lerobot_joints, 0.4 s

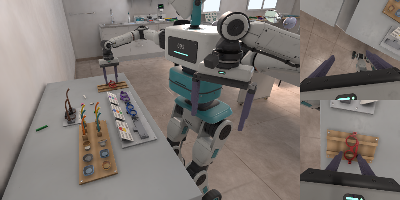R joints 84 98 -91 105 -91 82 -70, 325 -531 32, 0 0 -100, 97 -22 0, 61. L joints 138 81 -111 122 -70 109 -116, 320 370 219, 0 0 -100, 38 -93 0, 128. Torso joints 365. Base. Camera 719 649 534, -45 -75 -48, -85 53 -3
{"right_j1.pos": 83.5, "right_j2.pos": 97.7, "right_j3.pos": -91.3, "right_j4.pos": 105.2, "right_j5.pos": -91.0, "right_j6.pos": 82.4, "right_j7.pos": -69.6, "right_grip.pos": 48, "left_j1.pos": 138.3, "left_j2.pos": 81.4, "left_j3.pos": -111.0, "left_j4.pos": 121.5, "left_j5.pos": -69.7, "left_j6.pos": 109.1, "left_j7.pos": -115.6, "left_grip.pos": 100, "t1.pos": 365.2, "forward.pos": 0.0, "left.pos": 0.0, "turn_left.pos": 0.0}

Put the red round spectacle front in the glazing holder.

{"right_j1.pos": 83.4, "right_j2.pos": 97.7, "right_j3.pos": -91.4, "right_j4.pos": 105.2, "right_j5.pos": -91.1, "right_j6.pos": 82.1, "right_j7.pos": -69.5, "right_grip.pos": 40, "left_j1.pos": 138.3, "left_j2.pos": 81.4, "left_j3.pos": -111.0, "left_j4.pos": 121.5, "left_j5.pos": -69.7, "left_j6.pos": 109.1, "left_j7.pos": -115.6, "left_grip.pos": 100, "t1.pos": 365.2, "forward.pos": 0.0, "left.pos": 0.0, "turn_left.pos": 0.0}
